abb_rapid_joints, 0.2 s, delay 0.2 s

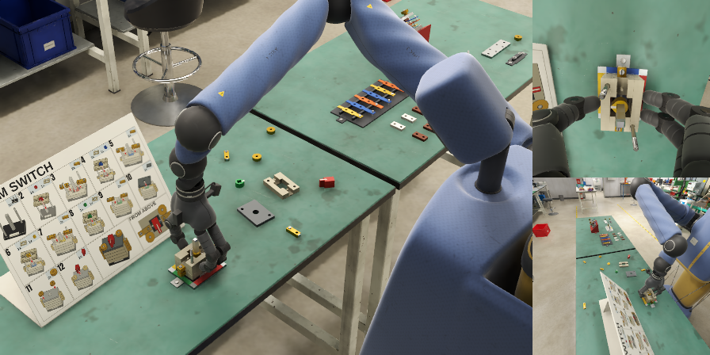R joints 115 1 -107 106 -68 20 11, 602 197 46, 0 -1 -100, -100 -7 0, 60, tips 0 -42 170, 15 40 169, -15 40 168. Torso joints 558. Base. Camera -404 939 1236, 57 -54 -62, -69 -72 0
MoveAbsJ [115.4,1.0,-107.1,106.5,-67.7,19.6,11.5], vmax, fine, tool0;
g_MoveTo 59.6;
Set_thumb [0.0,-42.4,169.7];
Set_index [15.2,39.7,168.9];
Set_middle [-15.2,39.7,168.5];
Set_torso [558.2];
Set_base [0.0,0.0,0.0];

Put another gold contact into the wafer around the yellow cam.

g_MoveTo 67.0;
Set_thumb [0.0,-46.3,174.5];
Set_index [15.2,43.7,174.8];
Set_middle [-15.2,43.9,174.9];
